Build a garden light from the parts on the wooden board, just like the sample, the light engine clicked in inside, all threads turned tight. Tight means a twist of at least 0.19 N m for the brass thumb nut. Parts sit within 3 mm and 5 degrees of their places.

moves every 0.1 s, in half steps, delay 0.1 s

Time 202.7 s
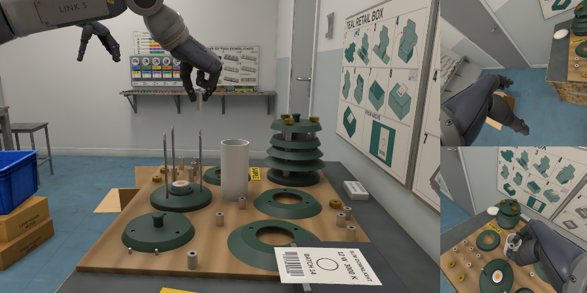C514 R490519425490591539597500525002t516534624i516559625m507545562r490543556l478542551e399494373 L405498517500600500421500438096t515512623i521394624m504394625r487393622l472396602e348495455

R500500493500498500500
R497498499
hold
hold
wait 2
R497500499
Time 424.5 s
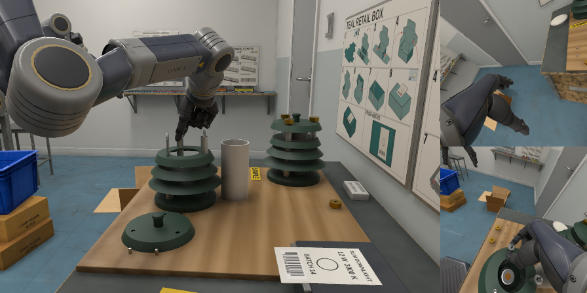C514 R478542437460591508519500598006t516530624i516558626m507545563r490543556l478542551e451509346 L405528517500600500421500438096t515512623i521394624m504394625r487393622l472396602e349525455

Rt500493500i499510500m500500502r500499502l500499501
Rm500498506r501497503l501498505
Rt499498500m500499504r500498506l500499503
Rm499499507r500499504l501498505
Rl501499504
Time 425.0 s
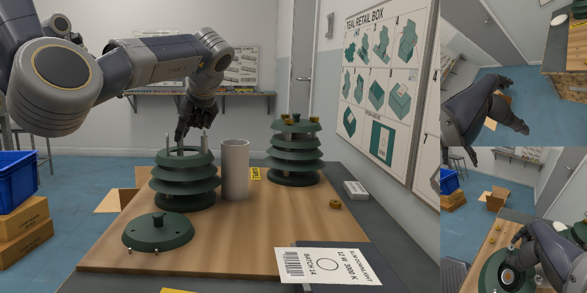C514 R478542437460591508519500598016t515525624i515568626m507544567r490540561l478540555e451509346 L405528517500600500421500438096t515512623i521394624m504394625r487393622l472396602e349525455

R497486499m499500505r500500502e509490496
R497462499m500500502r500500502l500500502
R499438503499496498500t500500501m500500502r500500502
R502418513499488498500m500500502r500500502l500500501
R503436529499472496500r500500502
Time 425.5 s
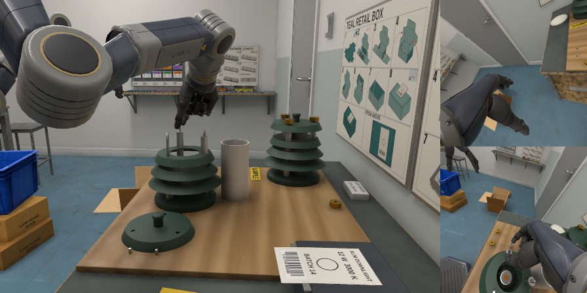C514 R478533438460592506517500599016t515525624i515569626m506543573r490540564l478539559e454506345 L405528517500600500421500438096t515512623i521394624m504394625r487393622l472396602e348525455

R506484546501452490500r500500502
R509528557501440487500
R508554559502440489500
R507574551503448491500e527474588
R504590538503458491500e510486577
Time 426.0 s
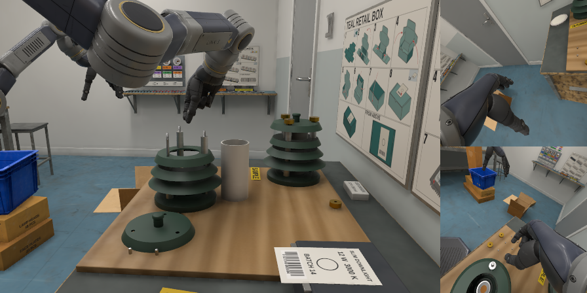C514 R480536451469595490470500595015t515525625i515569626m506543574r490540566l478539559e469495363 L405528518500600500421500438096t515512623i521394624m504394625r487393622l472396602e348525455

R504600524504472492500e496502567
R502604513504484495500e486512555
R501590504501492497500e485512543
R500564500e489508531
R500538500502500499500e492504517
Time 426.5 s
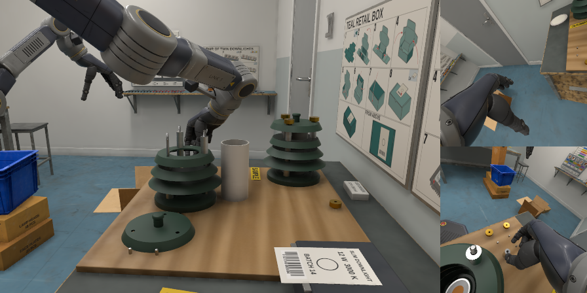C514 R482562456475596486451500587015t515525625i515569626m506543574r490540566l478539559e468495380 L405528517500600500421500438096t515512623i521394624m504394625r487393622l472396602e348525455

R499516498e496502508
Re498500504
hold
hold
R497500499
hold
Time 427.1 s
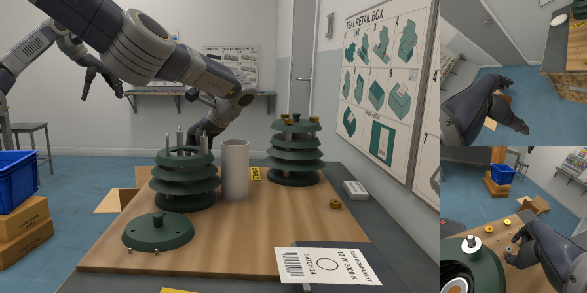C514 R482565456476596487451500587015t515525625i515569626m506543574r490540566l478539559e467496382 L405528517500600500421500438096t515512623i521394624m504394625r487393622l472396602e348525455

hold
hold
R496510498
R494520499
R494522499
R496518501
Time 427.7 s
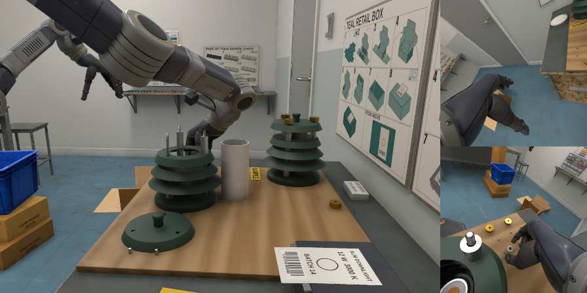C514 R481568456475596487451500587015t515525625i515569626m506543574r490540566l478539559e467497383 L405528517500600500421500438096t515512623i521394624m504394625r487393622l472396602e348525455

R497510499
R499504498
hold
hold
hold
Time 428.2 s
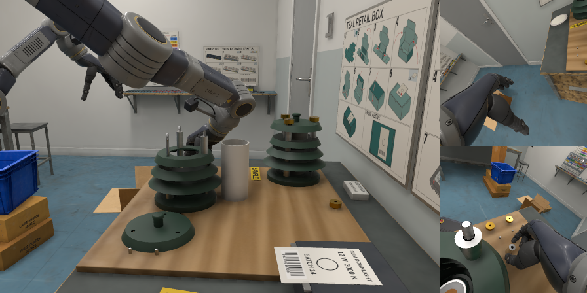C514 R481571457476596487451500587015t515525625i515569626m506543574r490540566l478539559e466497385 L405528517500600500421500438096t515512623i521394624m504394625r487393622l472396602e348525455

Rt500506500i501493500
hold
Rt500506499i501492499
Rt500506499i500492499
Rt500505500
Rt500499500i500499500
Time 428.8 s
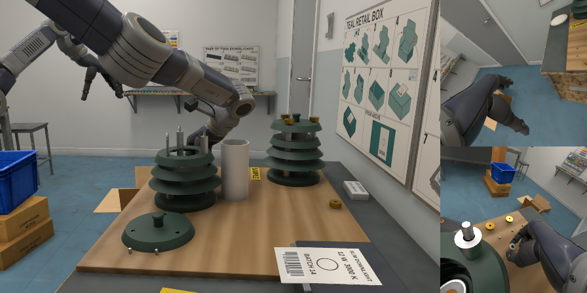C514 R481571457476596487451500587004t515532624i516560626m506543574r490540566l478539559e466497385 L405528517500600500421500438096t515512623i521394624m504394625r487393622l472396602e348525455

Rt501504498i501496498m500500499r500500499
Rt501509497i501492497m500500497r500500497l501500497
Rt501512496i501490496
Rm500500497r500500497
R499486498m500500497r500500497l501500498
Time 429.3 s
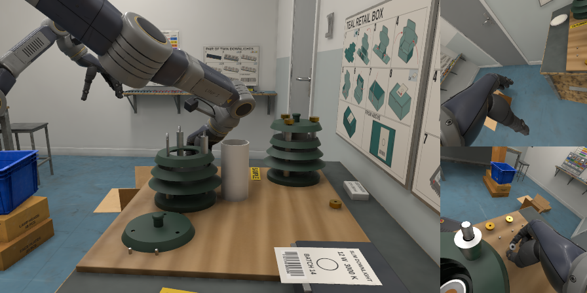C514 R481571457476596487451500587003t515533624i516558625m506544572r490540563l479539557e466497385 L405528518500600500421500438096t515512623i521394624m504394625r487393622l472396602e348525455

R499466498t501510497m500500497l501500498
R499442498m500500497r500500497l500500498
R496420498m500500497r500500497l500500498
R497408492e520480465
R496404486m500500497r500501498l500501498e522478464
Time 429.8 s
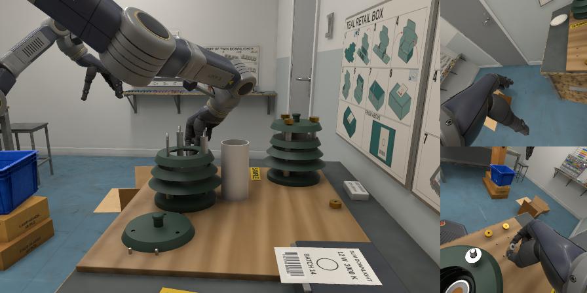C514 R481557457476596487451500587003t515533624i516558625m506544567r490540559l479539554e468496379 L405528517500600500421500438096t515512623i521394624m504394625r487393622l472396602e348525455

R493404476500500500500e518480462
R490408463m500500497r500501498l500501498
R487414451
R485424441
R484434429m500501499r499502499l500501499
